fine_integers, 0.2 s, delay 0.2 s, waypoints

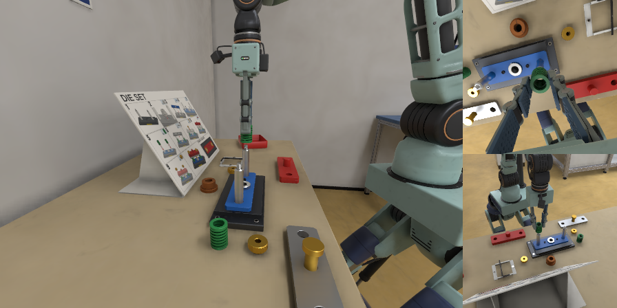R 487 -71 182, 0 0 -100, -23 -97 0, 30. Base. Camera 565 467 272, -7 -95 -30, -100 7 -1
48735,-7074,18159,-31168,3693,-35,3017,0,0,0

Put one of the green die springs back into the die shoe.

48732,-7056,13509,-31167,3713,-32,0,61,-15,0
